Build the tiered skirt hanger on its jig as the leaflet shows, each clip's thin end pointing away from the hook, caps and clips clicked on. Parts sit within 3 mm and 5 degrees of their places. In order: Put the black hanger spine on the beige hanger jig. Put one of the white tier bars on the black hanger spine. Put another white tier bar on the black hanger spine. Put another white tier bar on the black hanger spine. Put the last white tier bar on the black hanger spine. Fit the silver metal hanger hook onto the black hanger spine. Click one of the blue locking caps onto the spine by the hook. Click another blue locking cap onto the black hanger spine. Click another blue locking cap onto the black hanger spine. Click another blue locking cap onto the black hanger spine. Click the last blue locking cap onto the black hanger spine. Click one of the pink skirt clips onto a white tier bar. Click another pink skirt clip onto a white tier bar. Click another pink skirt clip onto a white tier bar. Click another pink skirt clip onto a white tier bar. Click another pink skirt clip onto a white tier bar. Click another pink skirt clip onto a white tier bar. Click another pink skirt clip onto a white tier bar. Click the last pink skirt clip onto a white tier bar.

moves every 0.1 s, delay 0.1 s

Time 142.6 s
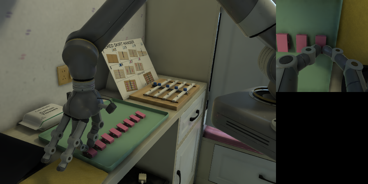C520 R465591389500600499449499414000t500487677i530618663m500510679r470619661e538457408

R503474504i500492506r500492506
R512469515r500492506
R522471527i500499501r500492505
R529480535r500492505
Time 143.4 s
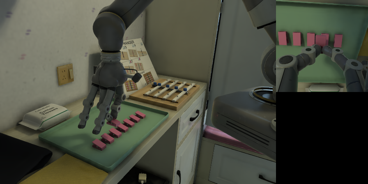C520 R485576414499600499449499414000t500487677i530609670m500510679r470601674e560443415

R534500540
R533500540
R533500541
R534500541
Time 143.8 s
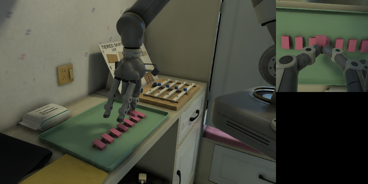C520 R500577432499600499449499414000t500487677i530609670m500510679r470599675e571439419

R534500541
R534500540
R534500540
R533500541
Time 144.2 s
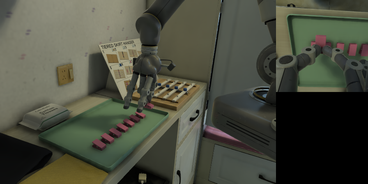C520 R515577450499600499449499414000t500487677i530609670m500510679r470599675e579437421

R533500541
R534500541
R534500540
R533500540
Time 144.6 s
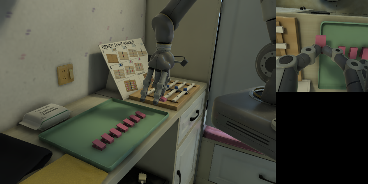C520 R528577466499600499449499414000t500487677i530609670m500510679r470599675e583437424

R533500541
R533500541
R533502539
R527504532
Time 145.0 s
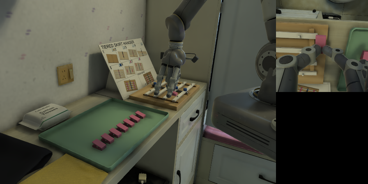C520 R545577487499600499449499414000t500487677i530609670m500510679r470599675e589439432

R520506525e501504511
R511508514
R504509505
hold
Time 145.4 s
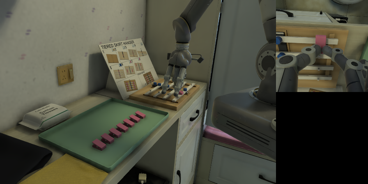C520 R551580494500600499449499414000t500487677i530609670m500510679r470599675e589441436

hold
R500500500501500500500
hold
hold
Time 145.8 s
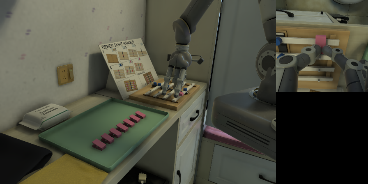C520 R551581494500600500449500414000t500487677i530609670m500510679r470599675e589441436

hold
R500502499
R499503500499501499500
R499504500
R500503500500500500500
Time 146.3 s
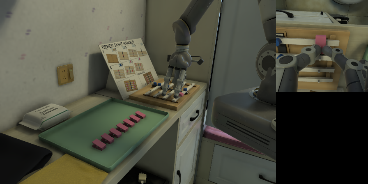C520 R551582494501600499449499414000t500487677i530609670m500510679r470599675e588442437

R501503500
R500503500
hold
hold
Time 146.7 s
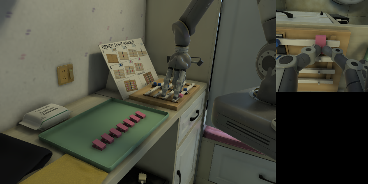C520 R551583494500600499449499414000t500487677i530609670m500510679r470599675e588442438

hold
R500503500
R500506500
R500507500
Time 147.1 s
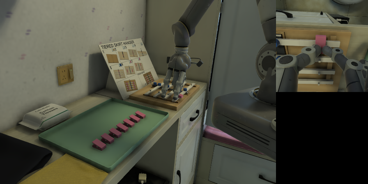C520 R551584494500600499449499414001t500487677i530609670m500510679r470599675e588442438

R501510500
hold
hold
R500504500i500499500r500501499
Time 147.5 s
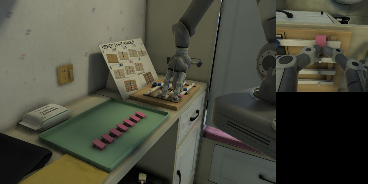C520 R551584494500600500449500414001t500487676i530609670m500511679r470599675e587442439

R500499500t500504498i500503497m500492496r500507496
R500497500t500496499i500511491m500502498r500514491
R499494499t500490499i500517487m500510499r500516490
R496489494t500489500m500512500r500515489
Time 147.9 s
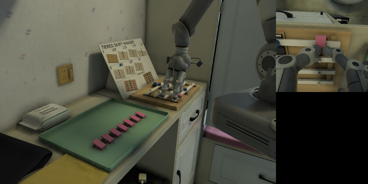C520 R551583494500600499449499414002t500486676i530614666m500511677r470608670e588442438

R490486488m500510501r500513490
R480489476t500496501m500504501r500509492
R471494466t500499500
R467498461
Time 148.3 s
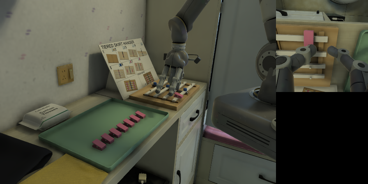C520 R542578484500600499449500414023t500476676i530625657m500522678r470622659e586439431

R467500460
R466500461r500503497
R467500461r500503497
R467500461
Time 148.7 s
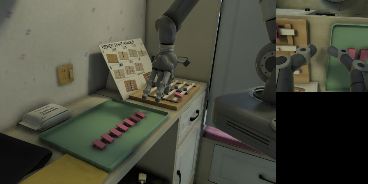C520 R527578466501600500449500414022t500477676i530625657m500522678r470619662e582438425

R467500461r500503497
R467500461r500503497
R467500461r500503497
R467500461r500503497
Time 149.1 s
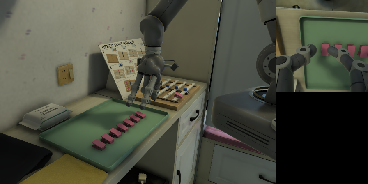C520 R512578448501600500449500414022t500477676i530625657m500522678r470617663e575439422

R467500461
R467500461
R467500461
R467500461r500506495
